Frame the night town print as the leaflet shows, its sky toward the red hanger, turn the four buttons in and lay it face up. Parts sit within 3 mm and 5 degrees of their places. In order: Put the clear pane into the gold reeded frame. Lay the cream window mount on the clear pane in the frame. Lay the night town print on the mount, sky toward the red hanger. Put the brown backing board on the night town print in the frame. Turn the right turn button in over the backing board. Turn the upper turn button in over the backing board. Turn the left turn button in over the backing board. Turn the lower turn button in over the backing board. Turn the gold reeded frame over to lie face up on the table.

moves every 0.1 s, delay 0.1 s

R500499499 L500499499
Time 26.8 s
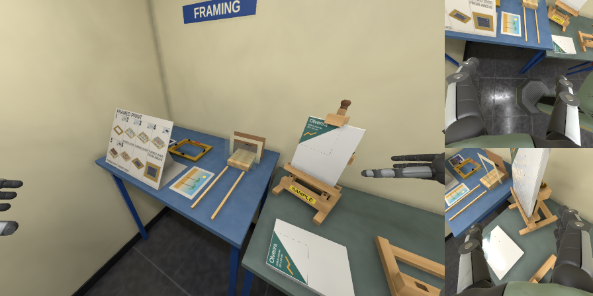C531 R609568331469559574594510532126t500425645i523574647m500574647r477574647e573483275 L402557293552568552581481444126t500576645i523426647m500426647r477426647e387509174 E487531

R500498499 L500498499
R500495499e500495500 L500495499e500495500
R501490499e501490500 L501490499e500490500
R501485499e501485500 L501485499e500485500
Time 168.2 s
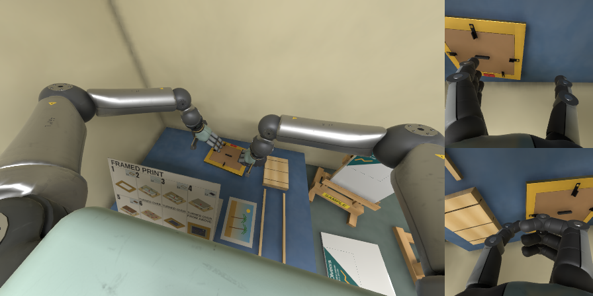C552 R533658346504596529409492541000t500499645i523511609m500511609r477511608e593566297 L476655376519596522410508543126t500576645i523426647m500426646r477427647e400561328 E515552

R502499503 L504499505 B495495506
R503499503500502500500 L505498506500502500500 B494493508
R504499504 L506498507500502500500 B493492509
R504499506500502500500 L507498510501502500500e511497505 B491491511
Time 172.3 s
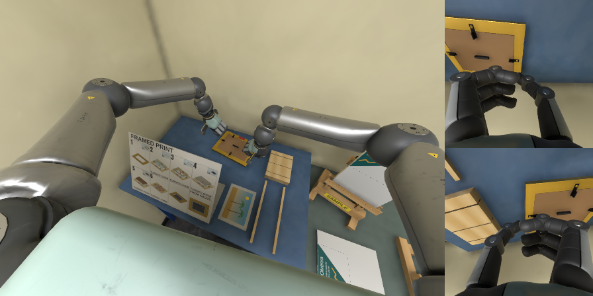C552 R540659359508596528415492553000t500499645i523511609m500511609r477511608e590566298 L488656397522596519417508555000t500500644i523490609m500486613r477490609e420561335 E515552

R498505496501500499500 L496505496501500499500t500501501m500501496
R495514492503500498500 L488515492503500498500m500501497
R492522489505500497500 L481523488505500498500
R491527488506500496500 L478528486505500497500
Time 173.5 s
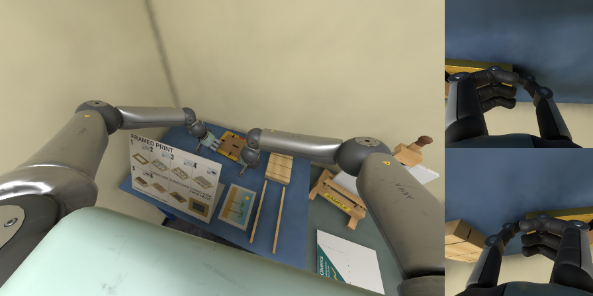C552 R534678357518592534416496554000t500501644i523511609m500511609r477511608e580579300 L480678390523593530416503554000t500500645i523489608m500489608r477489608e409574330 E515552

R490503505 L510501493
R491504504t500501501 L509502494
Rt500503500 L508503495t500495498e505498502
R495505503t500504500 L507503496e505499502
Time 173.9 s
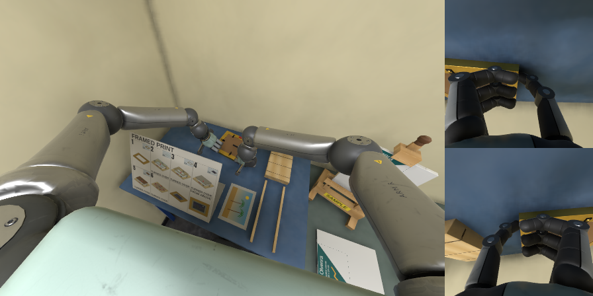C552 R532677359519593533416498554000t500494646i523511609m500511609r477511608e576579302 L482678389522592531416502554000t500506647i523489608m500489608r477489608e411574331 E515552

R495501502502499502500e500497501 L506499497499501498500
R496494502504499503500t500506499 L505492497499502496500t500492497
R498485501505497504500t500508498 L505483496499503493500t500491496
R501474500506495505500 L505472494499502492500t500489495
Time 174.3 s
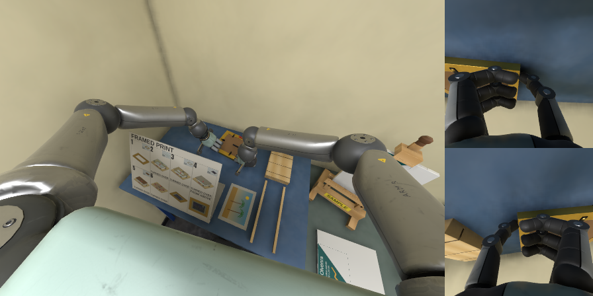C552 R532676358516592536415495553003t500491649i523511609m500511609r477511608e577577301 L482676388526592530417505555002t500508648i523489608m500489608r477489608e409573330 E515552

R505464498507493506500 L505463490499500492500t500488495
R509457498508490506500t500513495 L506457486498499491500t500487494
R510454499508489505500t500514494 L506453486499497491500t500486494
R509453500507490504500t500515493e531473487 L507452486501496493500t500486493e483482492
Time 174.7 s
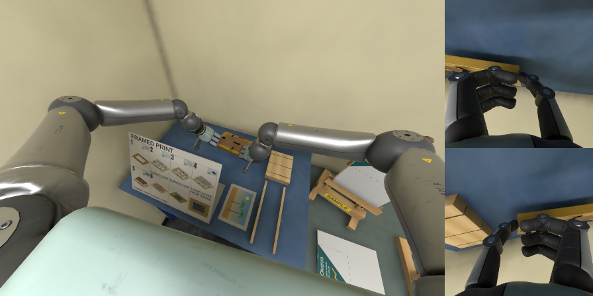C552 R535661358506589546410484542002t500492649i523511609m500511609r477511608e592570297 L483661385536589529417516553000t500506648i523489608m500489608r477489608e400568326 E515552

R508453501505491502500t500516492 L508453486502495495500t500485492
R508453502505492500500t500516493 L508454487503494496500t500484492
R506463504499494501500t500517492 L509465491498496500500t500484492
R503479506491496505500t500517492 L509480498490498503500t500484492
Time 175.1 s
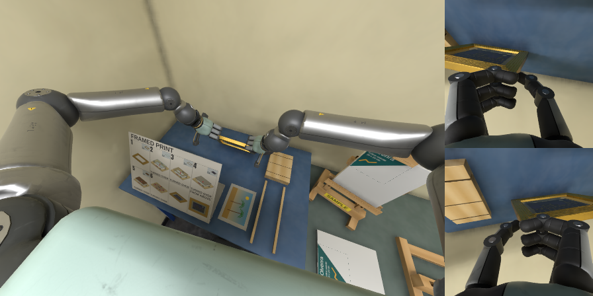C552 R540643358499586552406481530000t500496647i523511609m500511609r477511608e604559291 L484642381538586535413519546000t500503646i523489608m500489608r477489608e392561323 E515552

R501490509485498507500t500516491 L510491504484499505500
R501495511483499508500t500516491 L511496506482500506500t500485492
R499496511483499508500t500516491 L511497505482500506500t500485492
R498496509484498508500t500516491 L510497503483500506500
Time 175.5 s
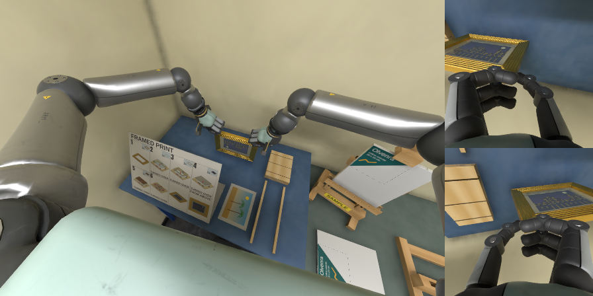C552 R543640362490595531408480533000t500498646i523511609m500511609r477511608e604556291 L485640383529594515411521540000t500501646i523489608m500489608r477489608e402557329 E515552

R498495508484498508500t500516490 L510496503483500506500
R498496509484499508500 L511497504483500506500t500485491e562488516
R500499515488499507500t500516490e468497517 L513500510487500504500e565491512
R501503522 L516503518t500485491
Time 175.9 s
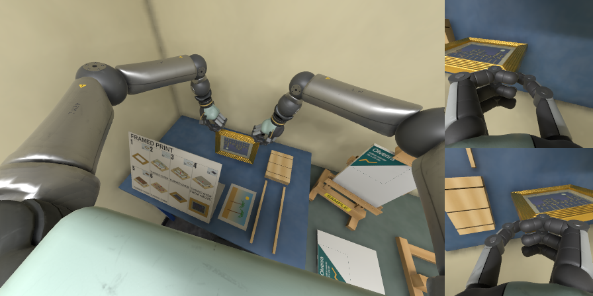C552 R545640365481598507409479537000t500500645i523511609m500511609r477511608e596555296 L486640386520598492408521533000t500501645i523489608m500489608r477489608e423552336 E515552

R503504528502499501500 L518506523501501498500
R503505531507500499500 L519506526506501497500
R504507533511500498500 L520507528510500495500
R505510534513499496500 L520510529513500495500t500485491
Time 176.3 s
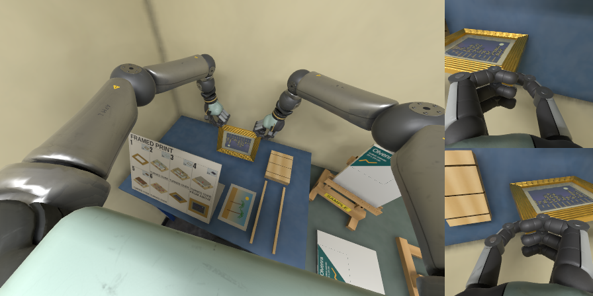C552 R550644377481598510409479536000t500501644i523511609m500511609r477511608e586556300 L491644398521598495408521534000t500501645i523489608m500489608r477489608e440554337 E515552

R504516533515499494500t500514492 L520516528515501495500
R502521529516500492500 L519521525517500496500
R498528519514500491500t500513493 L516527514517499498500t500485492
R492534506512501489500 L512533501516499500500
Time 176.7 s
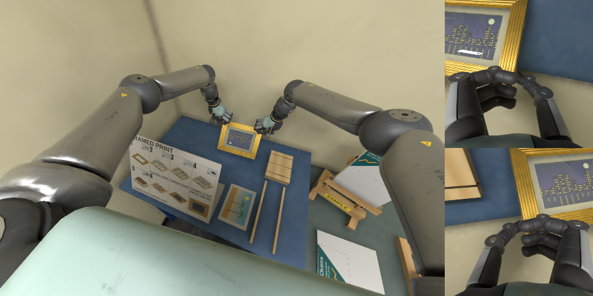C552 R555652391493595530407483533000t500501644i523511609m500511609r477511608e583560301 L496652412525595517409517538000t500500644i523489608m500489608r477489608e441560337 E515552

R488536496509502490500 L508535491514499502500
R486535492506502492500t500513494e482520503 L506535486510498503500
R487531492503501494500 L507531486507498503500
R488526494502501496500t500513493 L508526489504499502500
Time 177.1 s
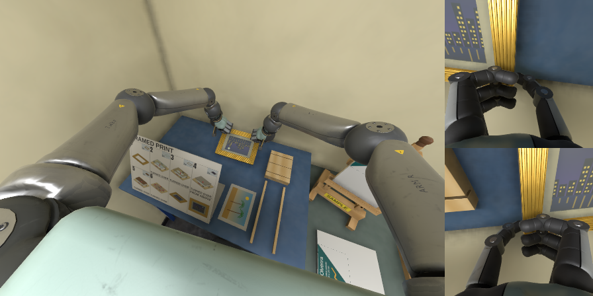C552 R554668390508592538406494535000t500500645i523511609m500511609r477511608e580569302 L495668411519592534407506536000t500499645i523489608m500489608r477489608e435569336 E515552

R490519496501500498500 L508520491502500501500
R491514498 L508515493
R494507499 L505508495
R499504495t500515492 L501502498
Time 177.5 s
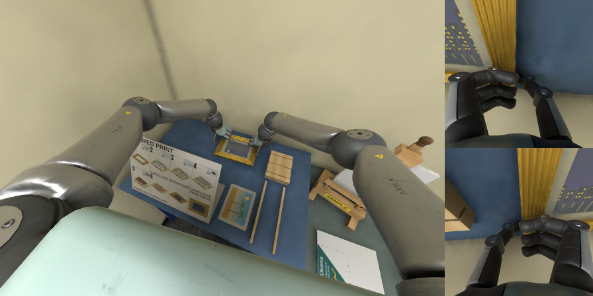C552 R554676389512591539407497536000t500499646i523511608m500511609r477511608e575574302 L495677409516591537406502535000t500500645i523490608m500489608r477489608e436575335 E515552

R504503494 L497501500t500486492
R507502493t500513492 L493500501
R507502494 L494500501
Rt500509494i500498500 L497500500t500492495
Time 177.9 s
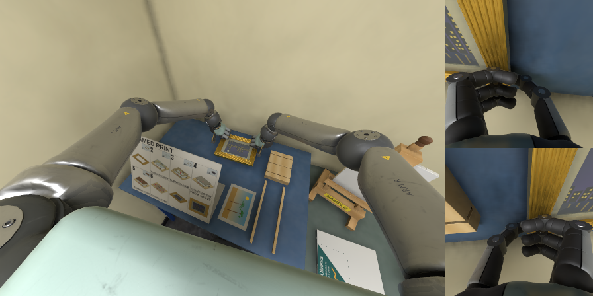C552 R556677387511591539407496535000t500508641i523513608m500511609r477511608e579575301 L493677410517591537407503536000t500491641i523488608m500489608r477489608e435575335 E515552

hold
R501502498500500499500t500505497i500497500 Lt500496498i500502500
Rt500503498 Lt500498499
Rt500501499 L500500498t500500499
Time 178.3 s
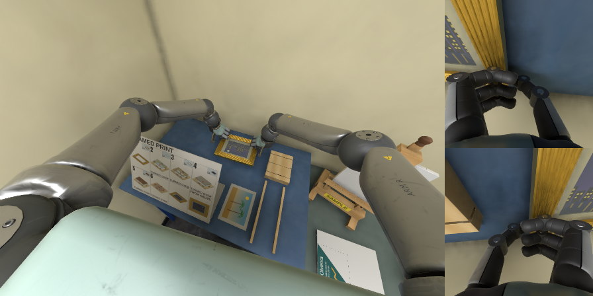C552 R556677387511592539407496535000t500510640i523512608m500511609r477511608e580574301 L492677411517591537407503536000t500489640i523488608m500489608r477489608e434575335 E515552

R503494495501499500500t500500499i500497500 L497492498500501499500t500501500e497493502
R507482491501499501500t500499500i500497500 L492481497500501498500t500502501
R508469487501499502500t500493504i500499500e524479496 L488468495499501498500t500508504
R505461483500499502500t500491505i500501500 L486461489498501499500t500509505i500499500
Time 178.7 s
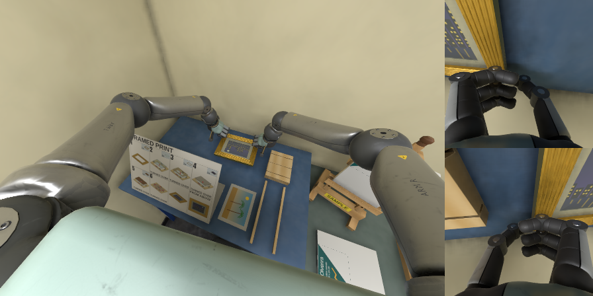C552 R558671384509591539406495535000t500510640i523509608m500511609r477511608e584572299 L490672409519591536407505537000t500490640i523490608m500489608r477489608e430571335 E515552

R503459479499499502500t500491505 L485458486498501499500t500508504
R501459478498499502500 L485459484497501500500
R500461479497500501500i500501500 L487461484497500501500t500503501
R500463481497500501500 L488463484497500501500
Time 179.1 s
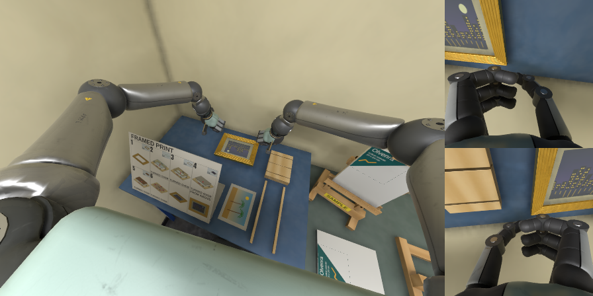C552 R559655377506592538406492534000t500501645i523511608m500511609r477511608e596561296 L484655405521592533408507538000t500499645i523489608m500489608r477489608e418562334 E515552

R500470483497500501500 L490469486497500500500
R500477487498500501500 L492477490
R500486492e502490498 L496487493498500501500
hold
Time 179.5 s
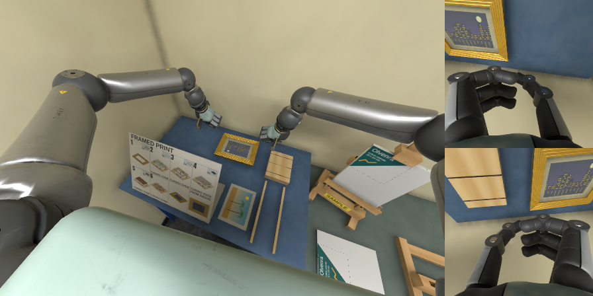C552 R558643371505593536406492534000t500500645i523511608m500511609r477511608e602554293 L480643400520593530408508537000t500500645i523489608m500489608r477489608e410555332 E515552

R501499499 L501499499
L500500499
hold
hold
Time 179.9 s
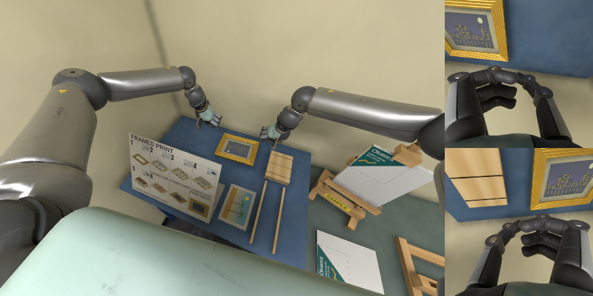C552 R558643370505594535406492534000t500500645i523511608m500511609r477511608e602553292 L480643399520594529408508537000t500500645i523489608m500489608r477489608e410554332 E515552

hold
hold
Lt500501501i500500501m500500501r500500501
Lt500513505i500496513m500496513r500495513
Lt500538508i500478532m500478532r500477532
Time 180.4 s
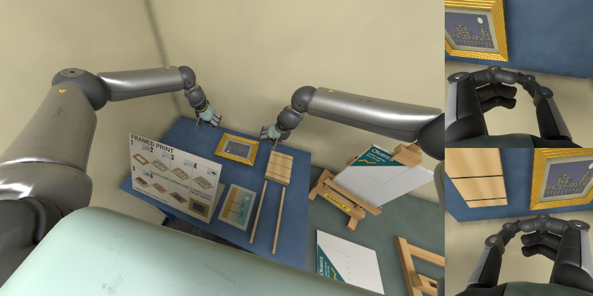C552 R559643370505593535406492534000t500500645i523511608m500511609r477511608e602552292 L480643399520594529407508537000t500500645i523489609m500489609r477489608e410554332 E515552

Lt500559503i500452536m500452536r500452536
Lt500560497i500444522m500444522r500444522
Lt500544493
Lt500526493
